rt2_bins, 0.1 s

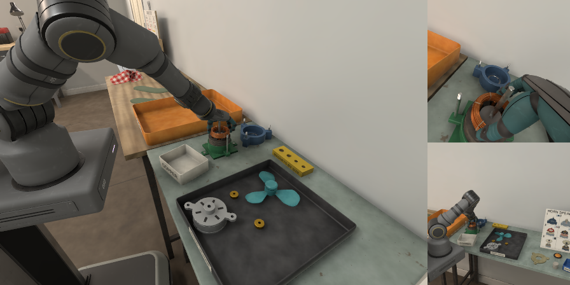R 524 164 84, 1 35 -94, 100 -2 0, 64, tips 13 3 105, 17 80 107, 3 79 105. Camera 361 -480 467, 18 82 -55, 97 -23 -3

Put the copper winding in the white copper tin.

0 128 128 143 128 128 128 101 128 128 128 128 128 128 128 128 128
